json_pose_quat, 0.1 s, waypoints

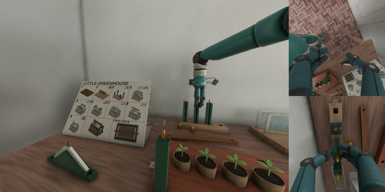R 558 -489 132, 0 -1 -100, -76 64 0, 14, tips 0 -16 144, 12 15 145, -12 17 146. L 316 254 312, -1 0 -100, 97 26 0, 45, tips 0 32 146, 12 -31 147, -12 -31 147. Base. Head -22 8. Camera 194 -35 247, 92 -37 -14, -37 -93 0
{"right": {"position": [0.558, -0.489, 0.132], "rotation": [0.003, 0.422, -0.907, 0.002], "gripper": 0.014, "thumb": [0.000, -0.016, 0.144], "index": [0.012, 0.015, 0.145], "middle": [-0.012, 0.017, 0.146]}, "left": {"position": [0.316, 0.254, 0.312], "rotation": [0.003, -0.610, -0.792, 0.000], "gripper": 0.045, "thumb": [0.000, 0.032, 0.146], "index": [0.012, -0.031, 0.147], "middle": [-0.012, -0.031, 0.147]}, "base": [0.000, 0.000, 0.000], "head": [-0.382, 0.140]}

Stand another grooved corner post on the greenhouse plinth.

{"right": {"position": [0.556, -0.481, 0.174], "rotation": [0.003, 0.415, -0.910, 0.001], "gripper": 0.000, "thumb": [0.000, 0.011, 0.129], "index": [0.012, -0.001, 0.140], "middle": [-0.012, -0.012, 0.132]}, "left": {"position": [0.315, 0.255, 0.312], "rotation": [0.001, -0.613, -0.790, -0.001]}, "head": [-0.379, 0.140]}
